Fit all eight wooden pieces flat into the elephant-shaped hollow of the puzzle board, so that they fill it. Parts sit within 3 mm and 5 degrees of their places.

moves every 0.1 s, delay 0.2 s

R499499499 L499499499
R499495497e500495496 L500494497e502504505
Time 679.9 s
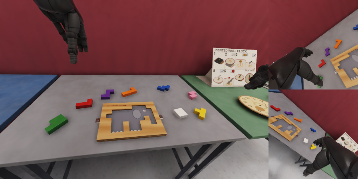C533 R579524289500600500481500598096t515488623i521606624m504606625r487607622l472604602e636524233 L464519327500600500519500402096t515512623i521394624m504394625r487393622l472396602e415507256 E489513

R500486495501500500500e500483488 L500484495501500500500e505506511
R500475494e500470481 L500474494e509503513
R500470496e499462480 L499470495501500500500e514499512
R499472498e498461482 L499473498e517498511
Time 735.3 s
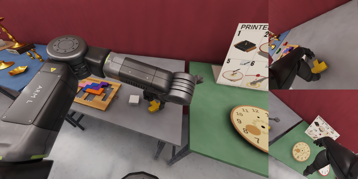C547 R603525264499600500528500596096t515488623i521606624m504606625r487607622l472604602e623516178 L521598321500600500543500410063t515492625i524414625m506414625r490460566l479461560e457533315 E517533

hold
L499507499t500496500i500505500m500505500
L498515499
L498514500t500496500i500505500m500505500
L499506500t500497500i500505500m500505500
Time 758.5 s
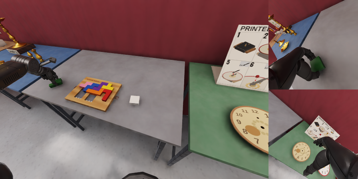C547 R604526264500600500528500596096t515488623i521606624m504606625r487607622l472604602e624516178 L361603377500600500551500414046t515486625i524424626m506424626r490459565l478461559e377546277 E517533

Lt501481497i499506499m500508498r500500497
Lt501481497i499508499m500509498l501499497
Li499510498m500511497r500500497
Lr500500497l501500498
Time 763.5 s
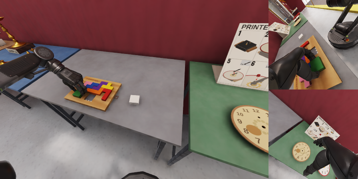C547 R604525264500600500528500596096t515488623i521606624m504606625r487607622l472604602e624516177 L416600346500600501406500533044t515484624i524425626m506425626r490457556l478458550e380545282 E517533

hold
hold
Lt501491499i500504499m500505499
Lt501500500i500501500m500501500
Lt500501500i500499500m500499500
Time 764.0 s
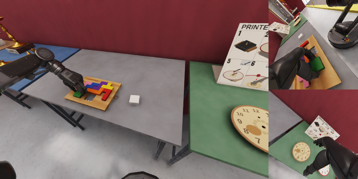C547 R604525264500600500528500596096t515488623i521606624m504606625r487607622l472604602e624516177 L416600346500600501406500533044t515485624i524425626m506425626r490457556l478458550e380545282 E517533

Lt500501500i500498500m500498500
Lt500501500i500497500m500498500
Lt500502500i500497500m500497500
Lt500505500i500494500m500494500r500502504l500501503
Lt500502500
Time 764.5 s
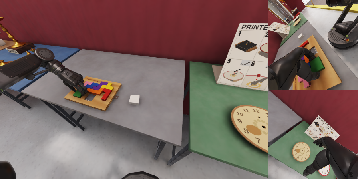C547 R604525264500600500528500596096t515488623i521606624m504606625r487607622l472604602e624516177 L416600346500600501406500533050t515487625i524422626m506422626r490457556l478458550e380545282 E517533

Lr500502507l501502506
Lr500500504l501501503
Lr500500503
Lr500500502l500500502
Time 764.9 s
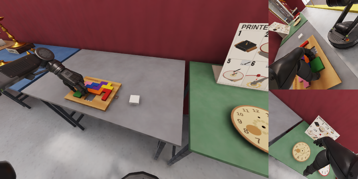C547 R604525264500600500528500596096t515488623i521606624m504606625r487607622l472604602e624516177 L416600346500600501406500533057t515490625i524417626m506417626r490459562l478460556e380545282 E517533

hold
Lr500500502
Ll500500502
L501497499t500503500i500497500m500497500r500501501
L503487499r500501501
L508477498500499499500
L528475494500498500500l501501500
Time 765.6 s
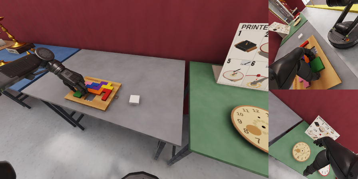C547 R604525264500600500528500596096t515488623i521606624m504606625r487607622l472604602e624516177 L416600346500600501406500533060t515491625i524415626m506415626r490460566l478460559e380545282 E517533

L549481490500497500500e501493501
L562489488500496500500e504492505
L564495487499495500500e507493508
L565498487499495500500e510494512
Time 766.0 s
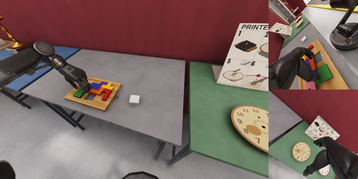C547 R604525264500600500528500596096t515488623i521606624m504606625r487607622l472604602e624516178 L430592343500600501405500530063t515492625i524414626m506414626r490460566l479461559e381542283 E517533

L565499487500495499500e513493515
L565500487500496499500e517493519
L565499487500496499500e521490521
L565499487500495499500e525488523
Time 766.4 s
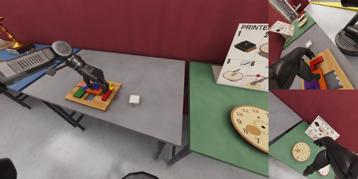C547 R604525264500600500528500596096t515488623i521606624m504606625r487607622l472604602e624516178 L455592339500600501403500524063t515492625i524414626m506414626r490460566l479461559e386540289 E517533

L564499487500495499500
L561503487500496500500
L555506489500496499500
L539509492500497499500e524495516
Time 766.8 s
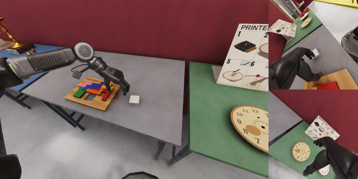C547 R604525264500600500528500596096t515488623i521606624m504606625r487607622l472604602e624516178 L481592334500600500402500518063t515492625i524414626m506414626r490460566l479461559e397535299 E517533

L521511495500498499500
L508510498
L501508499
L499505500
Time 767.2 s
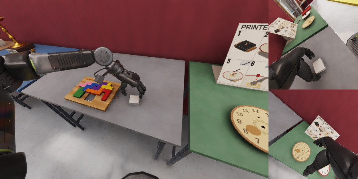C547 R604525264500600500528500596096t515488623i521606624m504606625r487607622l472604602e623516177 L495595331500600500401500515063t515492625i524414626m506414626r490460566l479461559e404534303 E517533

L499503500
hold
hold
hold
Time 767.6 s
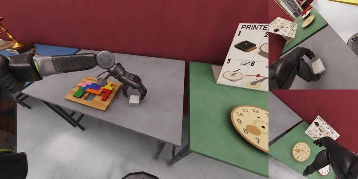C547 R604525264500600500528500596096t515488623i521606624m504606625r487607622l472604602e624516177 L495598332500600500401500515063t515492625i524414626m506414626r490460566l479461559e404535304 E517533

hold
hold
L498500499
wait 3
L499507499t500498500i500501500m500503500
L499515499t500496500i500504500m500505500
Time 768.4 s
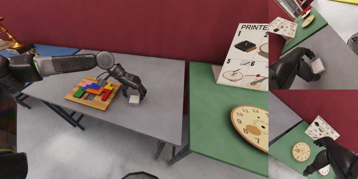C547 R604525264500600500528500596096t515488623i521606624m504606625r487607622l472604602e624516177 L495598332500600500401500515063t515492625i524414626m506414626r490460566l479461559e404535303 E517533

L499514499m500505500
L500506500t500496500i500504500m500506500
Lt500496500i500504500m500506500
Lt500496500i500505500m500506500
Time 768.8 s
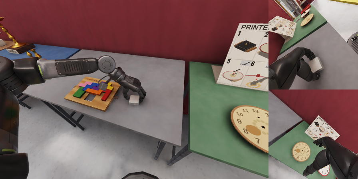C547 R604525264500600500528500596096t515488623i521606624m504606625r487607622l472604602e624516177 L495603331500600500401500515054t515488625i524418626m506420626r490460566l479461559e404537304 E517533

L499499499t500496500i500505500m500506500
Lt500501500i500506500m500501499
Li500506500
Lt500499500i500502500m500502499
